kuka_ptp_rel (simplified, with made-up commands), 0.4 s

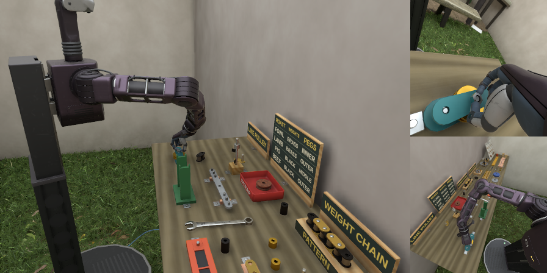R joints 91 36 -129 93 -42 39 92, 424 -83 37, -1 -1 -100, -34 94 -1, 7, tips 14 25 90, 16 51 92, 6 37 53, -8 36 47, -18 35 42. Torso joints 727. Base. Camera -108 -1163 593, 49 79 -37, 85 -53 0

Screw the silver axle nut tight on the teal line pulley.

PTP_REL {A1 -0.02, A2 1.51, A3 1.62, A4 1.37, A5 -2.57, A6 -0.15, A7 3.68}
GRIP(12.1)
SET_thumb({thumb_x -1.5, thumb_y -14.0, thumb_z 5.8})
SET_index({index_x -1.5, index_y 15.0, index_z 5.9})
SET_torso({t1 -7.0})
